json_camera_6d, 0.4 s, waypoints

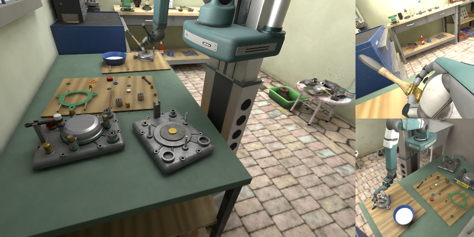R -254 -484 1267, -83 32 46, 29 -47 83, 12, tips 17 27 108, 19 63 109, 6 45 62. Base. Camera 1251, 6 -81 -59
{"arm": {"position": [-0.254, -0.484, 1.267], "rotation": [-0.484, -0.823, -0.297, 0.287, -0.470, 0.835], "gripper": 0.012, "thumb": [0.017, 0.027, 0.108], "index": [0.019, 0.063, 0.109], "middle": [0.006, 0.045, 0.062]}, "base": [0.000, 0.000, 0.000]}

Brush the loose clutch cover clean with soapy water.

{"arm": {"position": [-0.243, -0.477, 1.264], "rotation": [-0.475, -0.830, -0.293, 0.295, -0.464, 0.835], "gripper": 0.000, "thumb": [0.018, 0.038, 0.101], "index": [0.020, 0.049, 0.101], "middle": [0.006, 0.045, 0.062]}, "base": [0.000, 0.000, 0.001]}
